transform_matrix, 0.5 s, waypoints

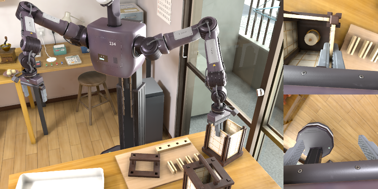R 451 -255 1077, 0 0 -100, 0 -100 0, 110. L 206 647 966, 9 15 -98, 87 -49 0, 5. Base. Camera 1355 784 1879, -76 -37 -53, -43 90 -1
right matrix: 1.000 0.001 -0.002 0.451 0.001 -1.000 0.000 -0.255 -0.002 0.000 -1.000 1.077; gripper: 0.110
left matrix: 0.484 0.870 0.088 0.206 0.857 -0.492 0.151 0.647 0.175 0.002 -0.985 0.966; gripper: 0.005
base: 0.000 0.000 0.000

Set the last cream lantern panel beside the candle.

right matrix: 1.000 0.001 -0.001 0.451 0.001 -1.000 0.001 -0.256 -0.001 -0.001 -1.000 1.077
left matrix: 0.484 0.871 0.088 0.206 0.857 -0.492 0.153 0.647 0.176 0.001 -0.984 0.948; gripper: 0.007
